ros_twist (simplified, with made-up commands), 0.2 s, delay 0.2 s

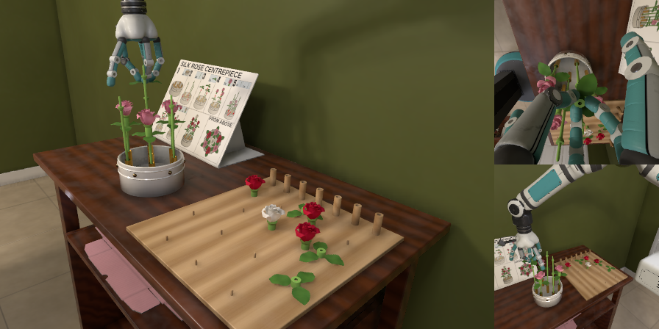R 571 415 268, 1 -5 -100, 56 -83 5, 13, tips 0 -7 146, 89 -29 145, 12 14 146, -12 15 146, -89 -29 145. Base. Camera 135 -471 418, 63 69 -37, 75 -66 3

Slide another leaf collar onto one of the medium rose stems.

twist: {linear: {x: -0.002, y: -0.001, z: -0.057}, angular: {x: 0.01, y: 0.00, z: -0.10}}
gripper: {position: 0.000}
thumb: {thumb_x: 0.000, thumb_y: 0.000, thumb_z: 0.000}
index: {index_x: 0.000, index_y: 0.000, index_z: 0.000}
middle: {middle_x: 0.000, middle_y: 0.000, middle_z: 0.000}
ring: {ring_x: 0.000, ring_y: 0.000, ring_z: 0.000}
little: {little_x: 0.000, little_y: 0.000, little_z: 0.000}
cmd_vel: {linear: {x: 0.000, y: 0.000}, angular: {z: 0.00}}
